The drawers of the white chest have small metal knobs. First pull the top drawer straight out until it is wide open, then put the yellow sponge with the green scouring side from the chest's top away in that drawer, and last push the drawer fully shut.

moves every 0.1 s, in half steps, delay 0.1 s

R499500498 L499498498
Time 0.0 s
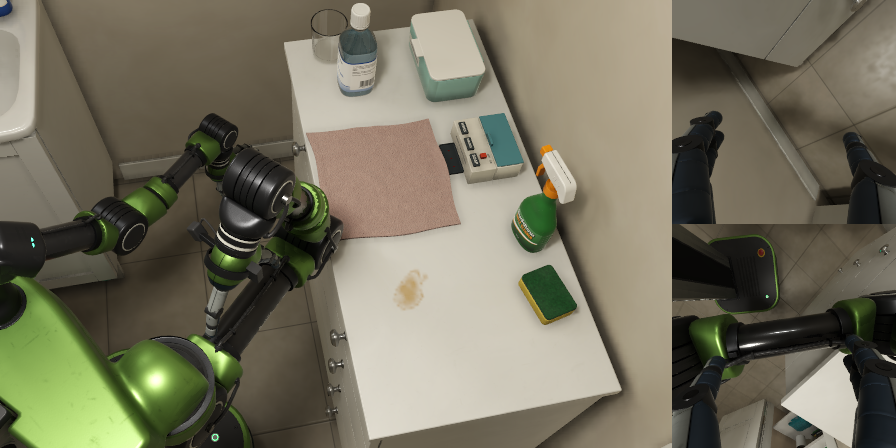C560 R469752355500600500555500583126t500425646i512574647m488574647e493776395 L443901510527588540451548427126t500575645i512426647m488426647e389834429

R499498498 L499496498
R499492498e500496500 L499490498e502490503
R499482498e500488500 L500482500e502480503
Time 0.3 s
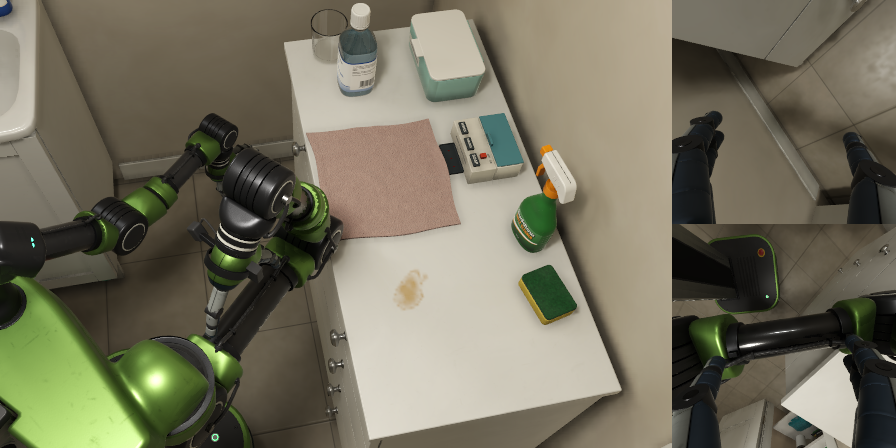C560 R469752355500600500555500583126t500425646i512574647m488574647e493776395 L443901510526588540451548427126t500575645i512426647m488426647e389834429

R499474498e500478500 L500472500e502470503
R499466498e500470500 L499464498e502462503
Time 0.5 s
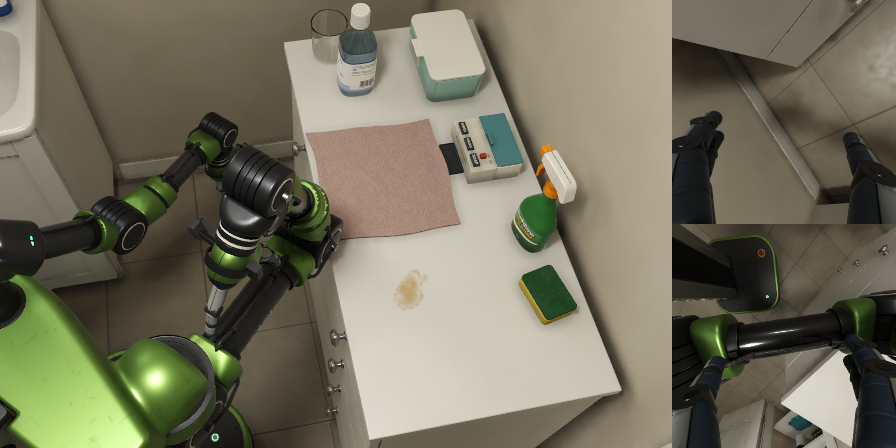C560 R469749355500600500555500583126t500425646i512574647m488574647e493774395 L443899510527588540451548427126t500575645i512426647m488426647e389832429

R499458498e500462500 L499456498e501454502
R499448498e500452500 L499448498e501448502
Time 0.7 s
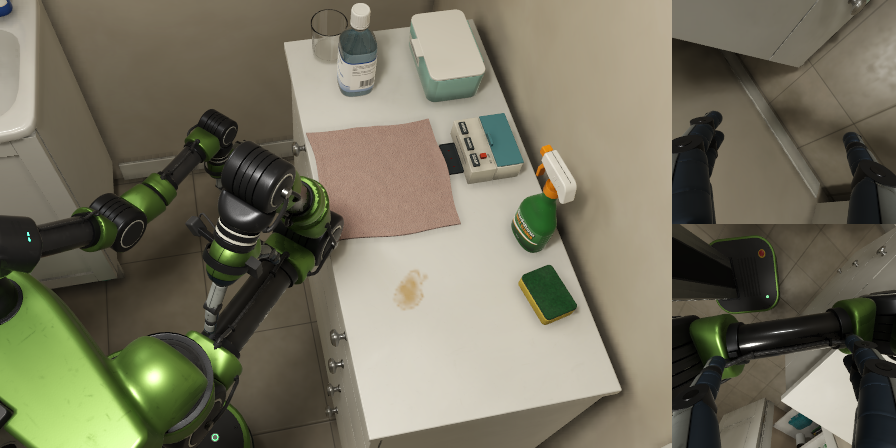C560 R469746355500600500555500583126t500425646i512574647m488574647e493771395 L443896510526588540451548427126t500575645i512426647m488426647e389829429

R498440497e500444500 L499440498e501446502
R498436497e500440500 L499434498e501446502
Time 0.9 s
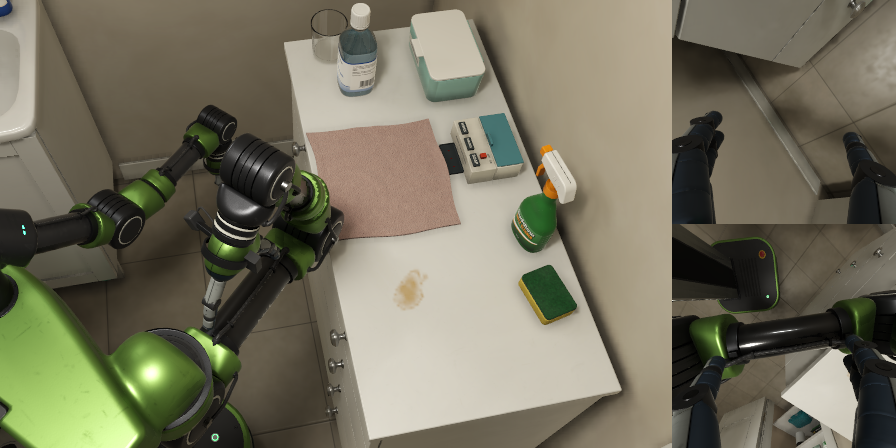C560 R469741355500600500555500583126t500425646i512574647m488574647e493766395 L443891510527588540451548427126t500575645i512426647m488426647e389824429

R499438498e500442500 L499436498e501446502
R499444498e500448500 L500442500e502444503
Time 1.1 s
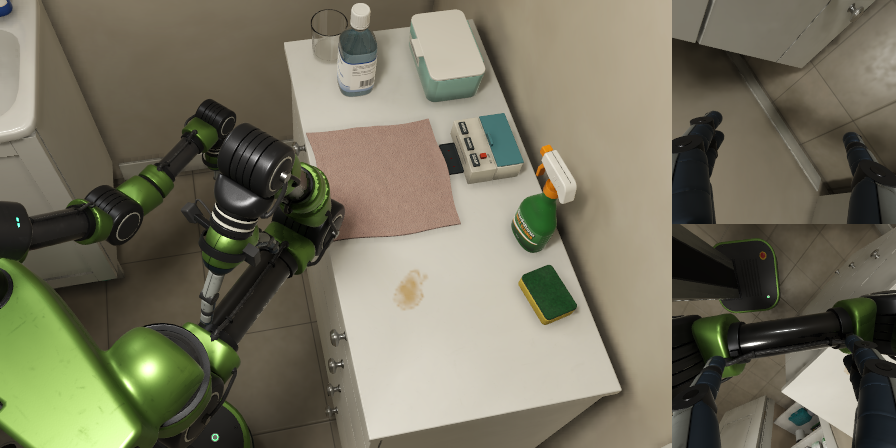C560 R469736355500600500555500583126t500425646i512574647m488574647e493760395 L443885510526588540451548427126t500575645i512426647m488426647e389820429

R499448498e500452500 L500446500e502444503
R499448498e500452500 L500448500e502444503
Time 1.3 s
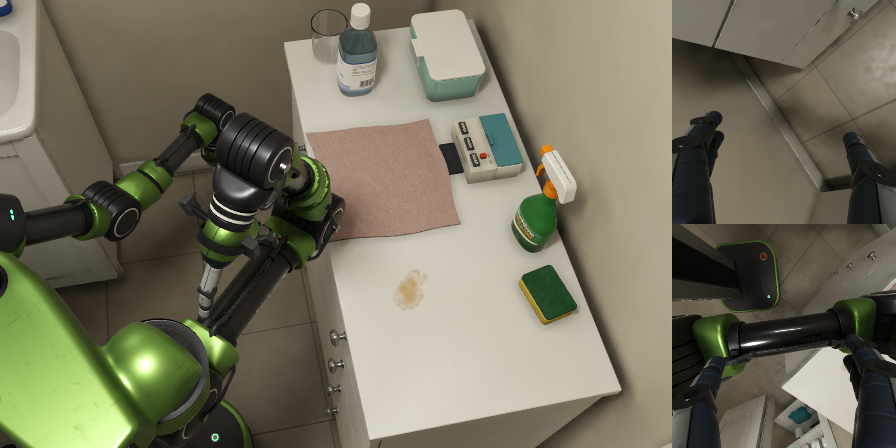C560 R469731355500600500555500583126t500425646i512574647m488574647e493756395 L443881510526588540451548427126t500575645i512426647m488426647e389816429

R499450498e500454500 L499448498e501446502
R499448498e500452500 L499448498e501446502
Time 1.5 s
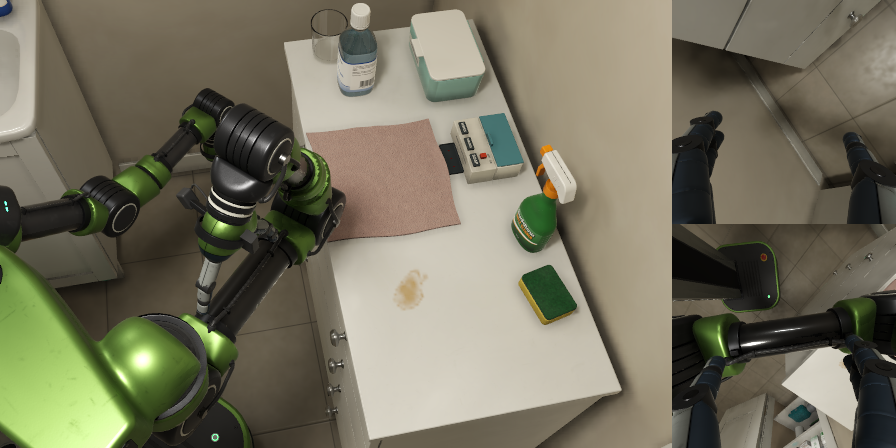C560 R469727355500600500555500583126t500425646i512574647m488574647e493751395 L443876510526588540451548427126t500575645i512426647m488426647e389811429

R499450498e500454500 L499448498e501446502
R499446498e500450500 L499446498e502446503
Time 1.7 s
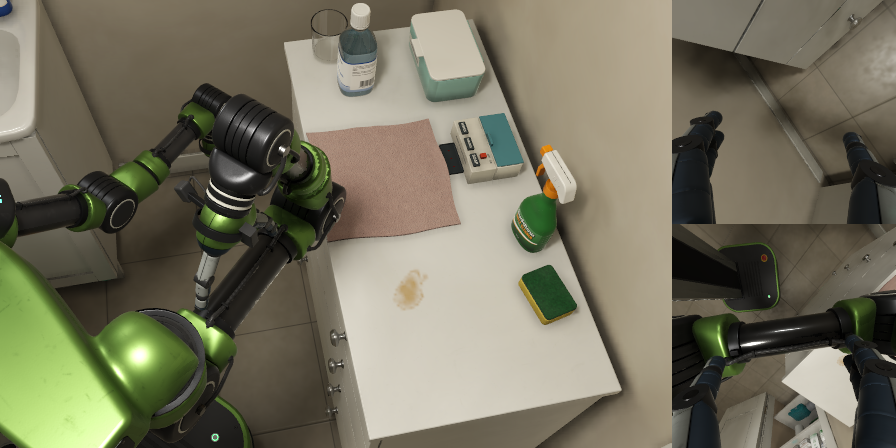C560 R469723355500600500555500583126t500425646i512574647m488574647e493747395 L443872510526588540451548427126t500575645i512426647m488426647e389807429

R499448498e500452500 L499446498e502446503
R498448497e500452500 L499446498e502446503
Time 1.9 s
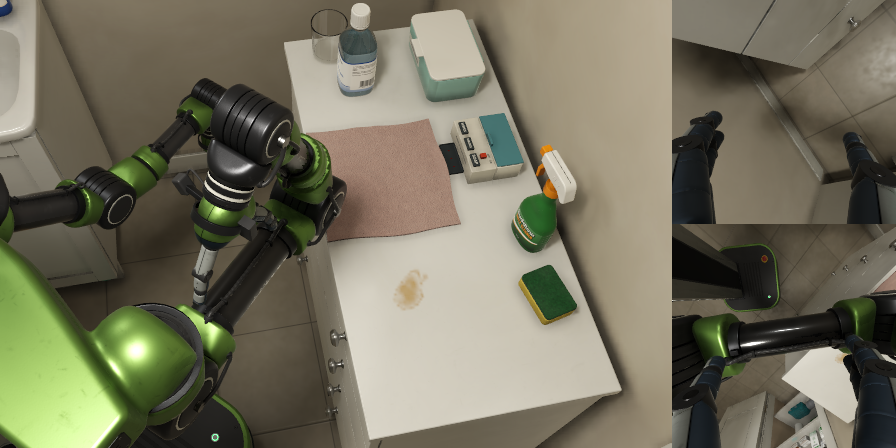C560 R469718355500600500555500583126t500425646i512574647m488574647e493743395 L443868510526588540451548427126t500575645i512426647m488426647e389803429

R498450497e500454500 L499448498e502446503
R499450498e500454500 L499448498e502446503
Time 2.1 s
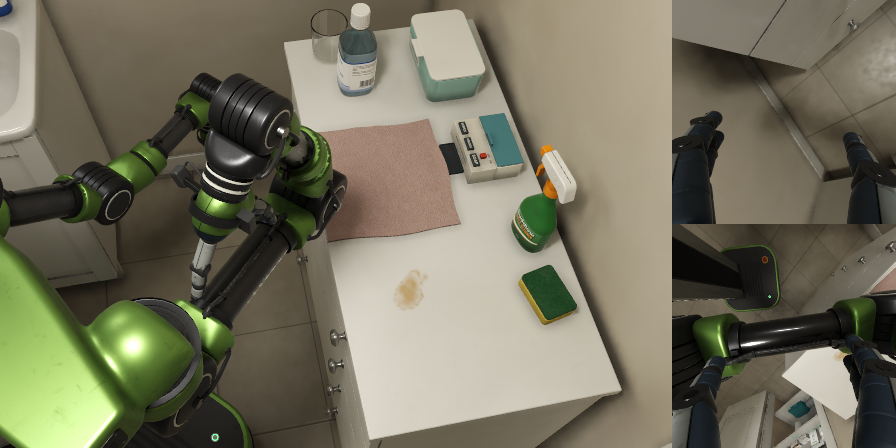C560 R469714355500600500555500583126t500425646i512574647m488574647e493738395 L443863510526588540451548427126t500575645i512426647m488426647e389798429

R499450498e500454500 L499450498e502446503
R499450498e500454500 L499450498e502446503
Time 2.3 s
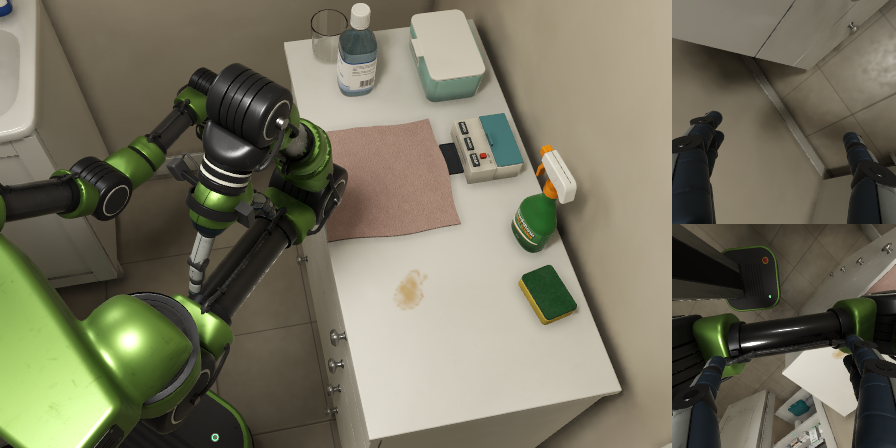C560 R469710355500600500555500583126t500425646i512574647m488574647e493734395 L443859510526588540451548427126t500575645i512426647m488426647e389794429

R499450498e500454500 L499450498e502446503
R499450498e500454500 L499448498e502446503
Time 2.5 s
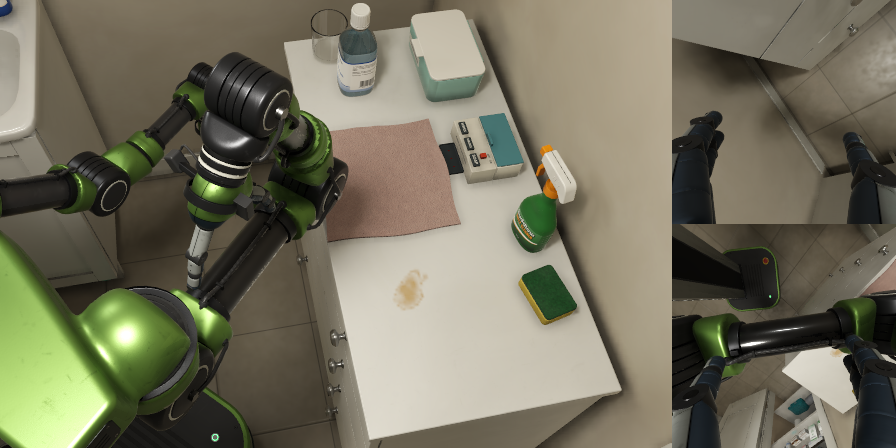C560 R469705355500600500555500583126t500425646i512574647m488574647e493730395 L443855510526588540451548427126t500575645i512426647m488426647e389790429

R499446498e500452500 L499444498e502446503
R498446497e500452500 L499444498e502444503
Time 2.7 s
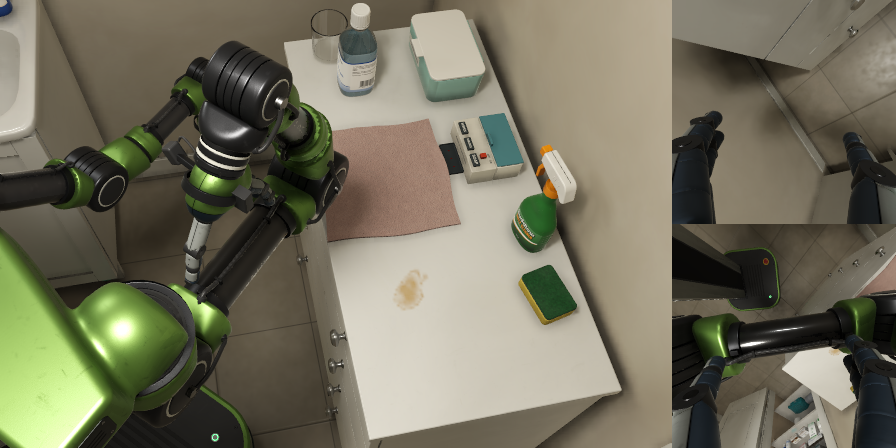C560 R469701355500600500555500583126t500425646i512574647m488574647e493726395 L443850510526588540451548427126t500575645i512426647m488426647e389785429

R498444497e500450500 L499444498e502442503
R498446497e500450500 L499444498e502442503
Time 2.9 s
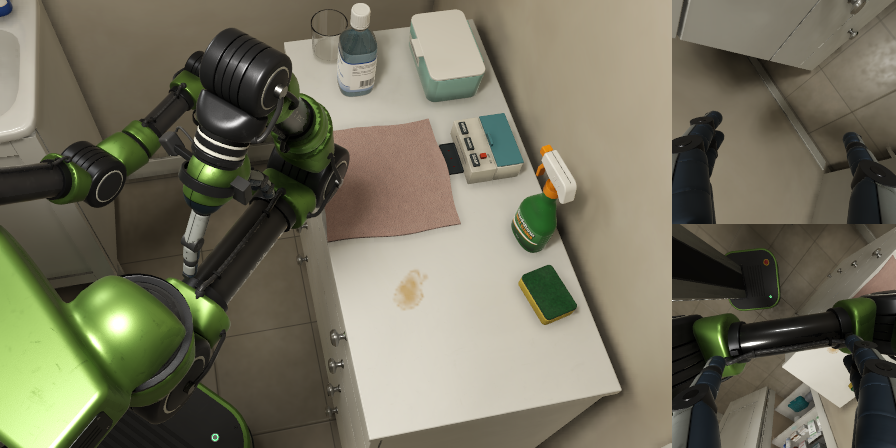C560 R469696355500600500555500583126t500425646i512574647m488574647e493721395 L443846510526588540451548427126t500575645i512426647m488426647e389781429

R499448498e500452500 L499446498e502442503
R499448498e500454500 L500446500e502442503
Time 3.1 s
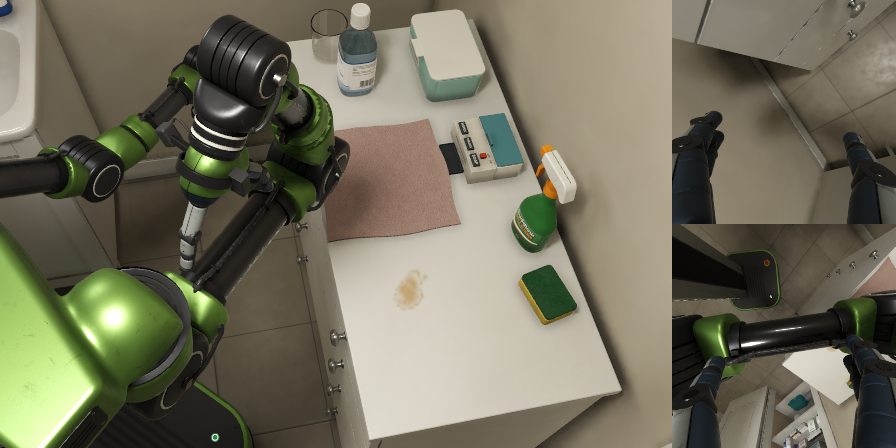C560 R469692355500600500555500583126t500425646i512574647m488574647e493716395 L443841510526588540451548427126t500575645i512426647m488426647e389776429

R499448498e500452500 L499446498e502444503
R499448498e500452500 L499446498e502444503
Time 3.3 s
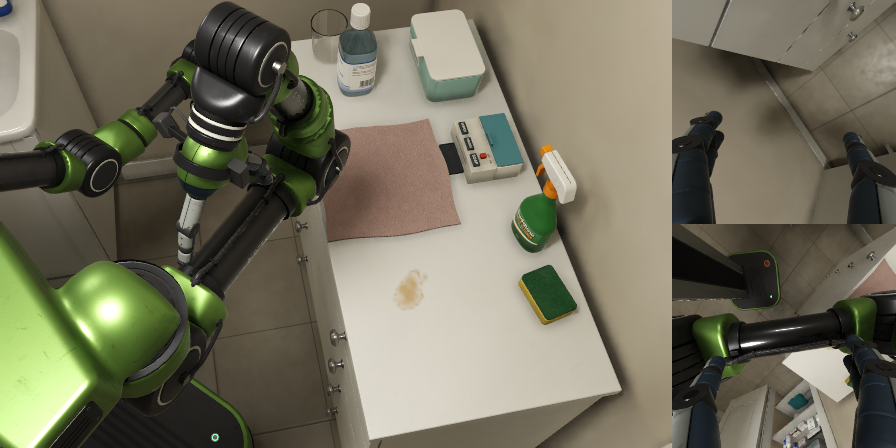C560 R469687355500600500555500583126t500425646i512574647m488574647e493712395 L443837510526588540451548427126t500575645i512426647m488426647e389772429

R498446497e500450500 L499446498e502444503
R498446497e500450500 L499446498e502444503
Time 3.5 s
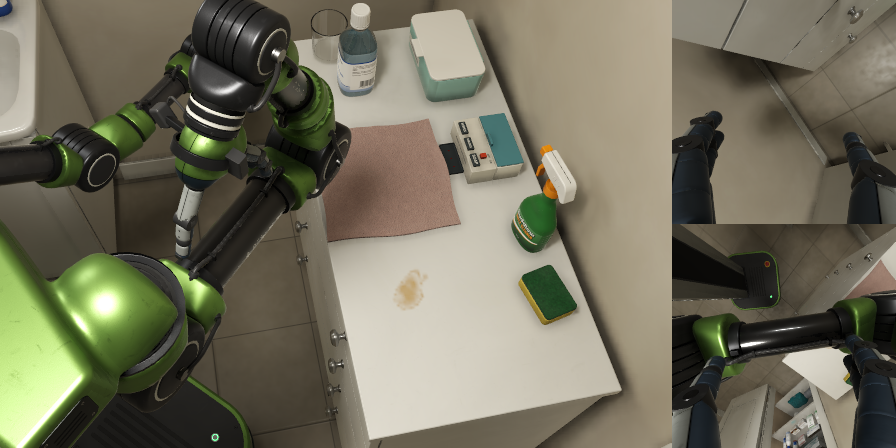C560 R469683355500600500555500583126t500425646i512574647m488574647e493707395 L443832510526588540451548427126t500575645i512426647m488426647e389767429

R498446497e500452500 L499446498e502444503
R499448498e500452500 L499446498e502444503
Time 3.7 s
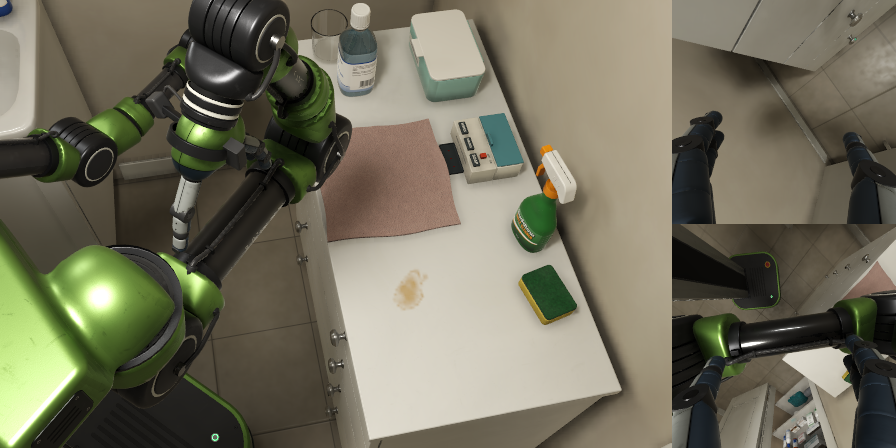C560 R469678355500600500555500583126t500425646i512574647m488574647e493703395 L443828510527588540451548427126t500575645i512426647m488426647e389763429

R499448498e500454500 L499448498e502444503
R499448498e500454500 L499446498e502444503
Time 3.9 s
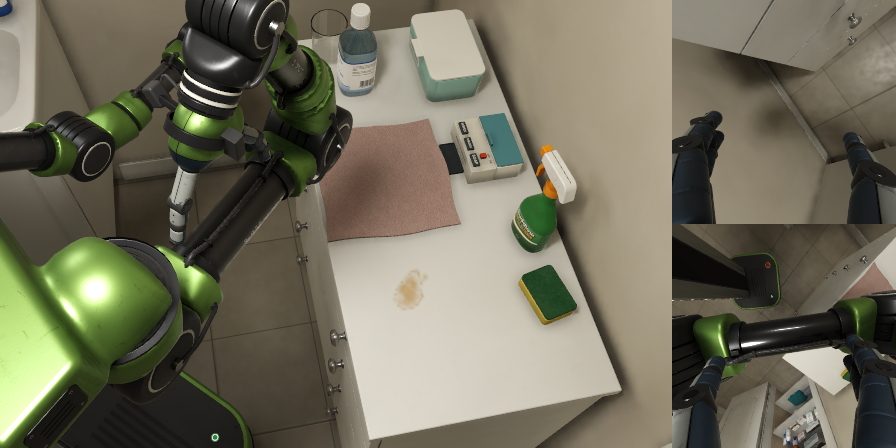C560 R469674355500600500555500583126t500425646i512574647m488574647e493698395 L443824510526588540451548427126t500575645i512426647m488426647e389759429

R499450498e500456500 L499448498e502444503
R499456498e499462498 L499454498e503442505
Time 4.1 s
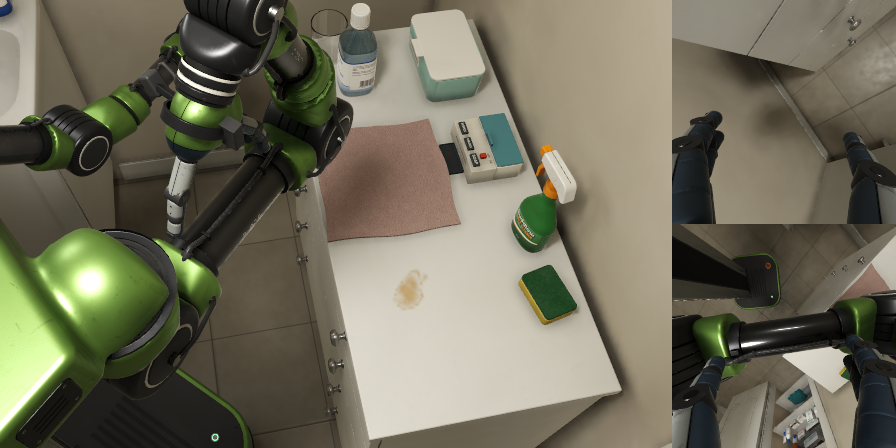C560 R469670355500600500555500583126t500425646i512574647m488574647e493694395 L443819510527588540451548427126t500575645i512426647m488426647e389754429

R498464497e499470498 L499464498e503446505
R498474497e499478498 L499472498e503458505
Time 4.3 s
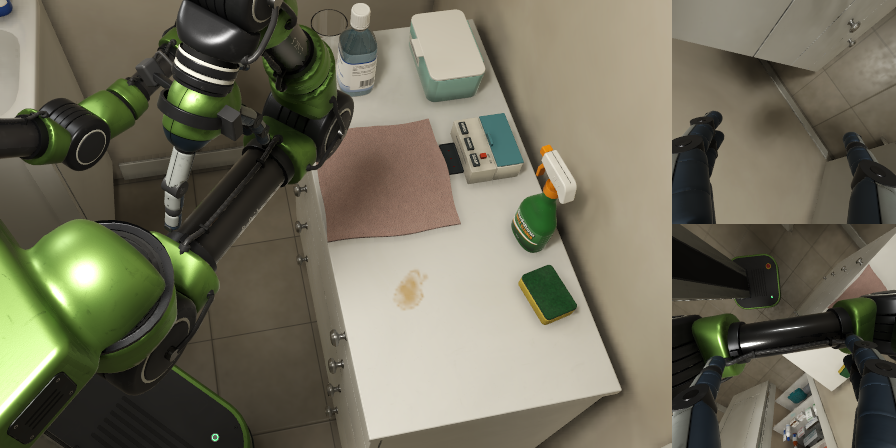C560 R469666355500600500555500583126t500425646i512574647m488574647e493691395 L443816510527588540451548427126t500575645i512426647m488426647e389750429

R498482497 L499482498e502474503
hold
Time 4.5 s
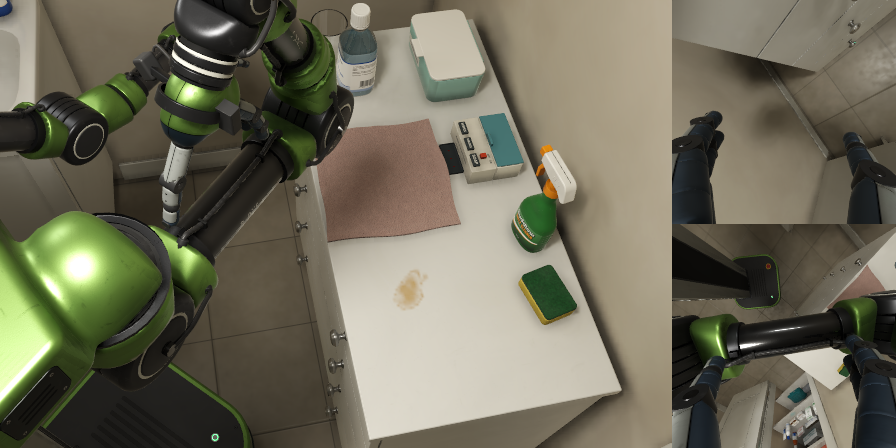C560 R469665355500600500555500583126t500425646i512574647m488574647e493689395 L443814510527588540451548427126t500575645i512426647m488426647e389747429

R499496498
hold
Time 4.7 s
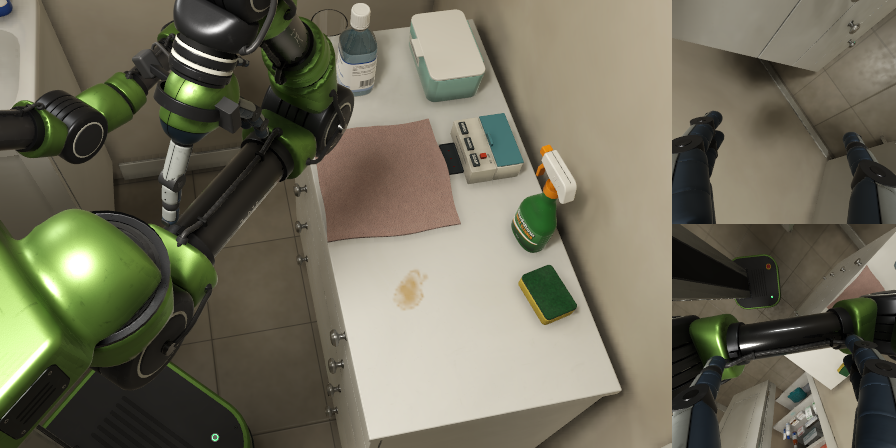C560 R469664355500600500555500583126t500425646i512574647m488574647e493689395 L443814510526588540451548427126t500575645i512426647m488426647e389747429

hold
R509500492494494497500t500505500i500495500m500495500 L504500491505504493500t500493500i500507500m500507500
R523502487485488494500 L513506481510510485500t500488500i500512500m500512500
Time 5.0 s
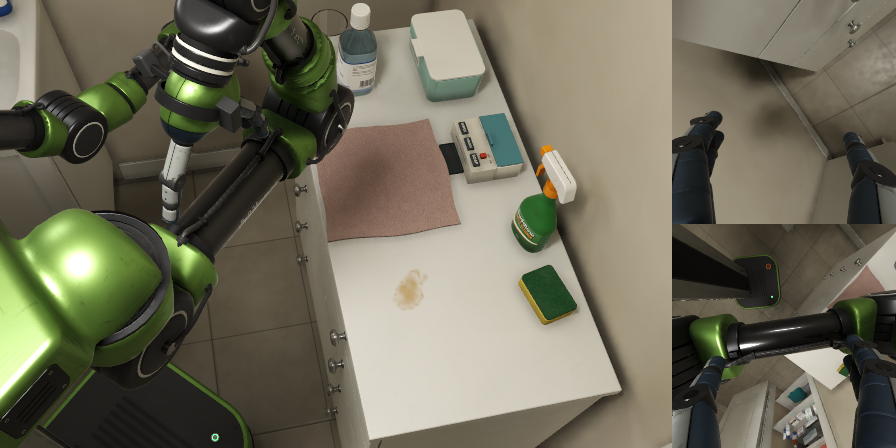C560 R469664355500600499555500584126t500426646i512572647m488572647e493689395 L443814510527587540451549427126t500573646i512428647m488428647e389747429

R540510482475480489500t500504500i500496500m500496500 L522516469515514478500t500489500i500511500m500511500
R552516478469476485500t500502500 L528520464518518471500t500489500i500511500m500511500
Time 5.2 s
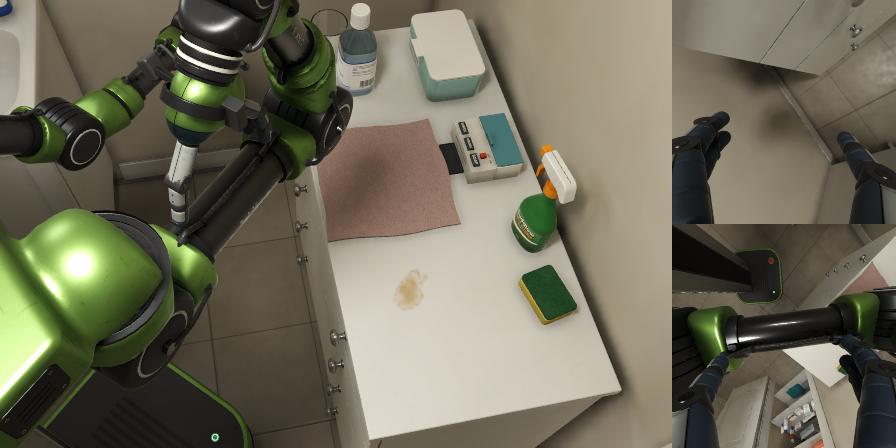C560 R472665354503600493550504586121t500430646i512568647m488568647e493692395 L445815508534584542452554431110t500564646i512437647m488437647e386751425

R563524478467472482500t500513503i500490502m500490502 L532522459521520468500t500489500i500511500m500511500
R571528479467470482500t500505501i500497501m500497501 L533520456524522466500t500489500i500511500m500511500
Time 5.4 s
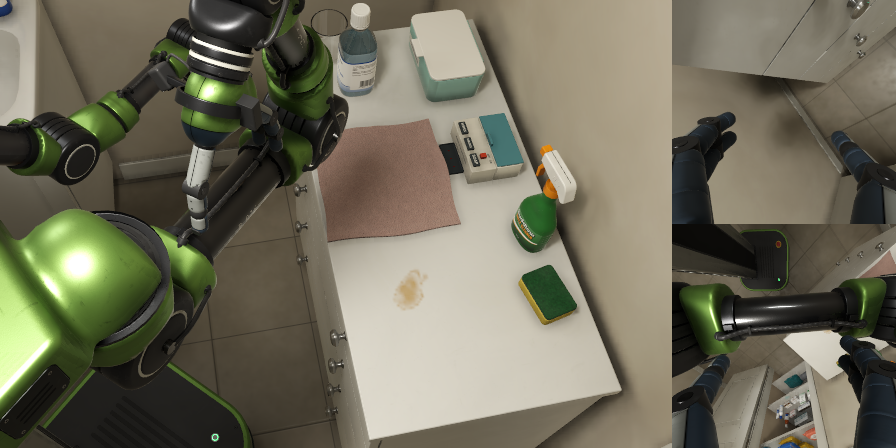C560 R478667352508598484544511589115t500434647i512566647m488566647e491697395 L448817505544578545453562437097t500558646i512444647m488444647e383756420

R578536479469468481500t500514502i500489502m500489502 L531518453524522466500t500489500i500511500m500511500
R582540479469468478500t500494498i500504499m500504499 L529516449524520466500t500489500i500511500m500511500
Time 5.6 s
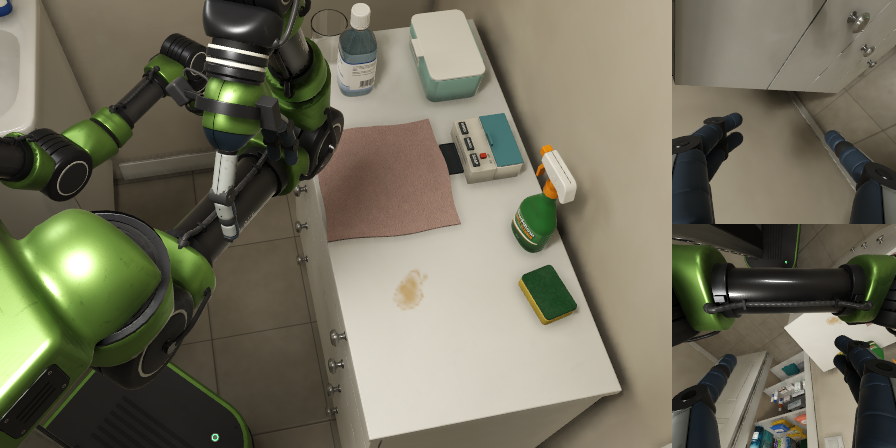C560 R484670350515596476536517592105t500439648i512562648m488562648e490703393 L451819501554570547456571445084t500551646i512450647m488450647e380760414

R589546482471466477500i500505498m500505498 L528514448524520466500t500489500i500511500m500511500
R593550487473466476500 L527512446527520466500t500489500i500511500m500511500
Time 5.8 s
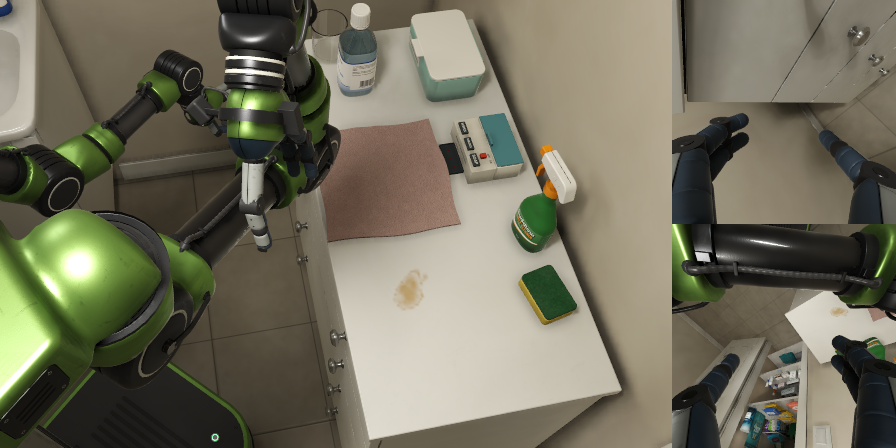C560 R492674348523592469529524593112t500435647i512564648m488564648e489711391 L454820497563561548460579452070t500544646i512457647m488457647e376763408

R600554490474464478500 L525512447527520466500t500497500i500502500m500502500
R606558493476464477500 L522512446527518466500t500486497i500511498m500511498
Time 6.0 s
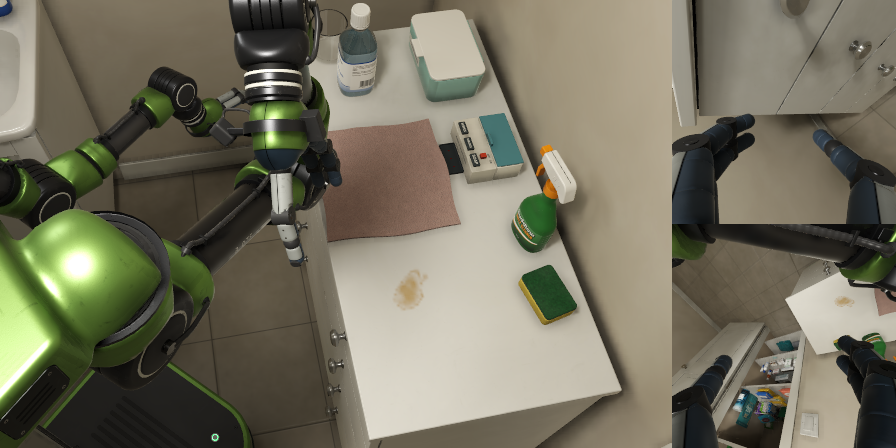C560 R501678347532588465521529593117t500432646i512567647m488567647e488720387 L456821493572550548466586461060t500539646i512462647m488462647e372766403

R612564499478462478500 L522512446526518465500t500497499i500502499m500502499
R616568506481464479500 L522510444526518465500t500485497i500512498m500512498
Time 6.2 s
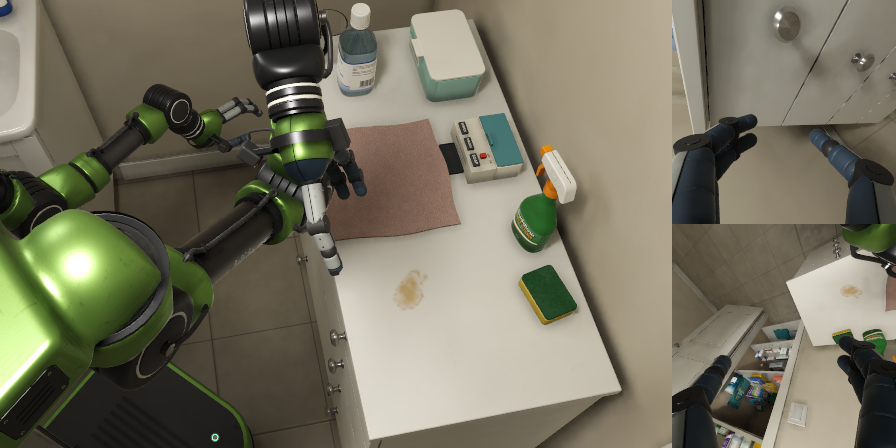C560 R510683347541583463513535593118t500432646i512567647m488567647e488729382 L459822488579539548473591470049t500533644i512466646m488466646e369768398

R615574513485464481500 L522508442527518466500t500502501i500500501m500500501
R613576517488466484500 L524506441527518466500t500504501
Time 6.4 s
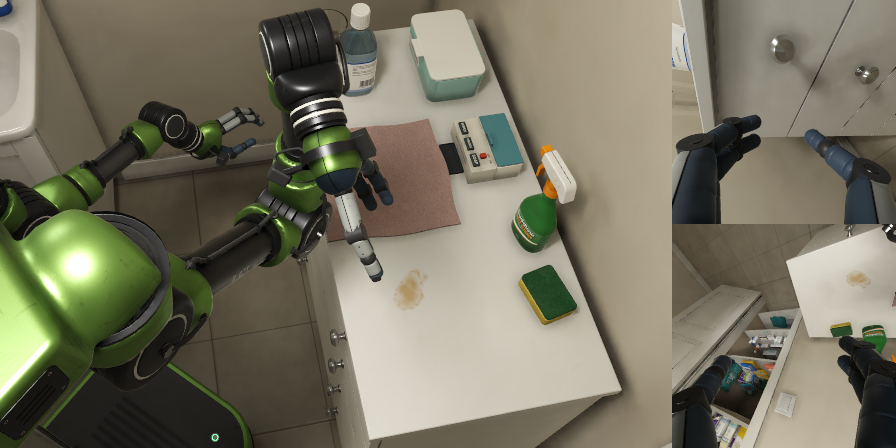C560 R521689348549579463505539592118t500432646i512567647m488567647e487737375 L461822483585527546481596478041t500528644i512470646m488470646e367769394

R610582521493470488500 L525502438528516468500
R607586523499472489500 L524500441529514470500
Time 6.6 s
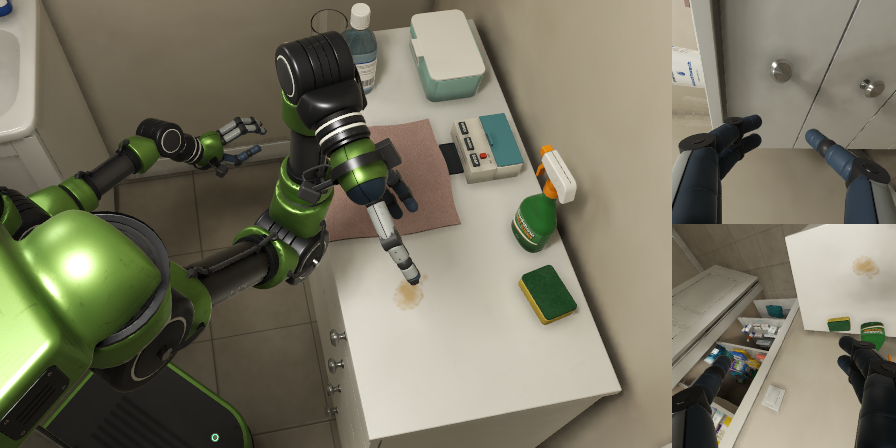C560 R530696350556576466498542591118t500432646i512567647m488567647e486744368 L463822478589516543489599487050t500534645i512467647m488467647e365770391

R605590524503476494500 L523498451524510477500
R602592523507478496500 L522500465519508485500
